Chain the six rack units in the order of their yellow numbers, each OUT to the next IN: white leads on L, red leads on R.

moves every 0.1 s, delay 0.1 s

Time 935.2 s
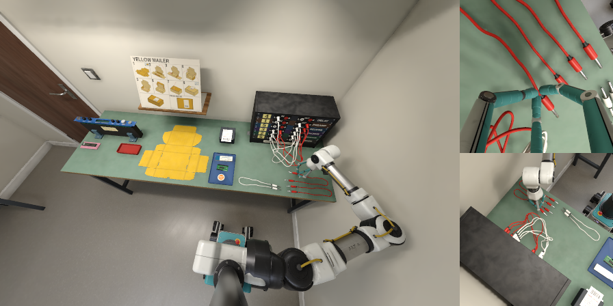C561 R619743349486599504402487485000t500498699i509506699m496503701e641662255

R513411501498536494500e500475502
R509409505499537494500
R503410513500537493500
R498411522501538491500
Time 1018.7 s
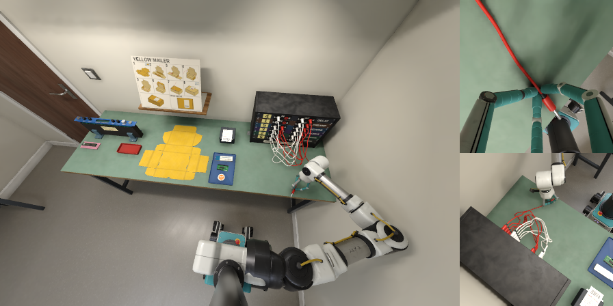C561 R610757328488599488490487401003t500496701i512508700m495504702e643665250

Ri494496499
R499503495499501500500i493495499
R499499496500504499500t500508497i492495497m511493495
R499492497501509497500t500518492i481488491m523486488
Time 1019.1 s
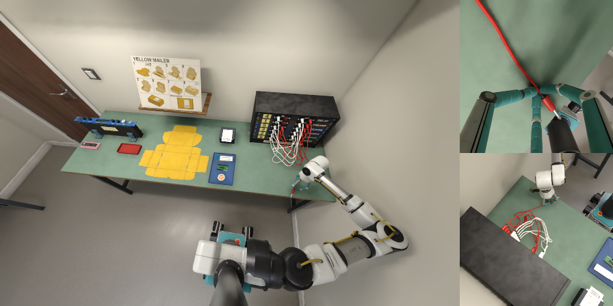C561 R610757328488599488490487401003t500496701i511507701m495503702e643665250

R498478500502517495500t500527487i470482484m533481481
R497461504504524494500t500527487i470482484m534480481
R494442508505531493500t500519492i479487490m525485487e503484491
R493430511505537492500t500511496i488491495m516489493e502480496
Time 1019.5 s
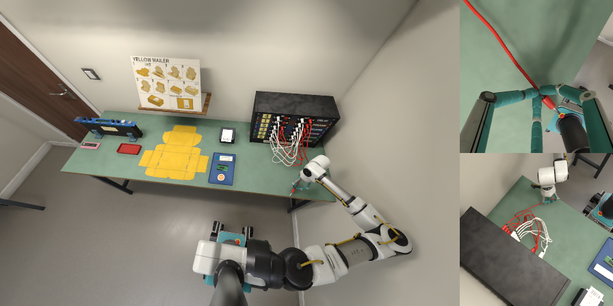C561 R610751329491599492471490405000t500498700i509507700m496504702e643664248

R491419516506542492500t500510497i490493496m514491494
R491414520507545493500m515491493
R490412526507547494500t500512496i487492495m516490493
R490413530507548495500t500513495i486491494m518489492
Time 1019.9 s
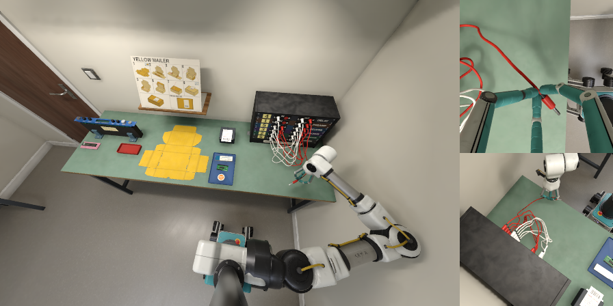C561 R608729334498600501436499423001t500497701i510507701m495504702e643658248

R490416537507549496500t500514494i484490493m519488491
R489419543508550497500t500515494i483489492m520487490e485474544
R488426550509551498500t500516493i482488491m522486489e479471549
R487433556510552499500t500517493i480488491m523486488
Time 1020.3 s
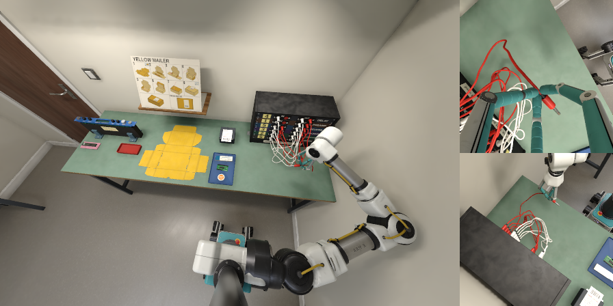C561 R606700347506599509404508473001t500498700i510507700m496504702e640651258

R484445561510553500500
R481456565510553501500t500514494i484489493m520487490
R476470566511552501500t500511496i488492495m515490493
R473482566511552502500t500512495i487491494m517489492
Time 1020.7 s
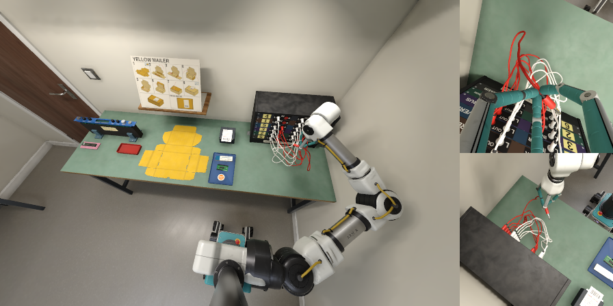C561 R602683367512598514405508530001t500498700i510507700m496504702e631642276

R471494561512550502500t500513495i485490494m518488492e458493550
R470503556512548503500t500514494i484490493m520488490e460497543
R473507545511543503500t500515494i482489492m521487490e466501534
R478508535510537503500t500516493i481488491m522486489e473502525
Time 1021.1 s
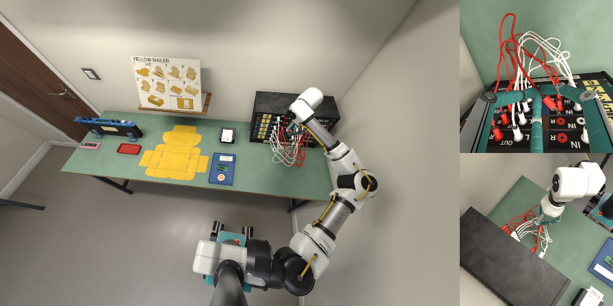C561 R594681387518597516434500576001t500498700i510507700m496504702e618639293

R485506524508530503500t500517493i480487491m523485488e481504517
R491504515507523502500t500514494i483489493m520487490
R495501508
R497500503503507501500
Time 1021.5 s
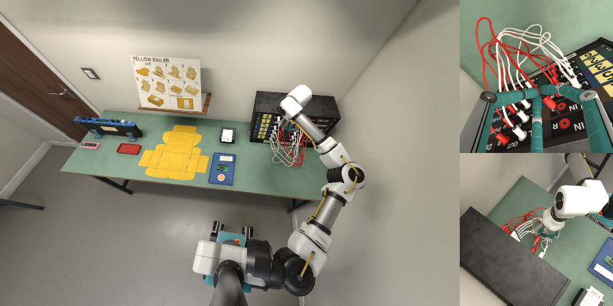C561 R590683394521596518460492591001t500498700i510507700m496504702e610639300

hold
hold
hold
hold
hold
